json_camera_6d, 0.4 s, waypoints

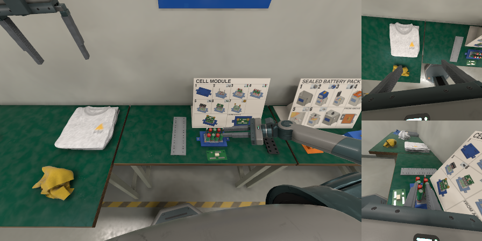R 237 61 739, -87 8 48, 26 -76 59, 24. L -379 -205 451, 0 61 79, 98 -17 13, 128. Base. Camera 1533, 0 -61 -79
{"right": {"position": [0.237, 0.061, 0.739], "rotation": [-0.411, -0.642, -0.648, 0.258, -0.763, 0.593], "gripper": 0.024}, "left": {"position": [-0.379, -0.205, 0.451], "rotation": [-0.219, -0.772, 0.596, 0.976, -0.173, 0.134], "gripper": 0.128}, "base": [0.000, 0.000, 0.000]}

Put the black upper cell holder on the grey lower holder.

{"right": {"position": [0.260, 0.057, 0.725], "rotation": [-0.461, -0.582, -0.670, 0.188, -0.802, 0.567], "gripper": 0.064}, "left": {"position": [-0.379, -0.205, 0.451], "rotation": [-0.219, -0.773, 0.596, 0.976, -0.174, 0.133], "gripper": 0.128}, "base": [0.000, 0.000, 0.000]}
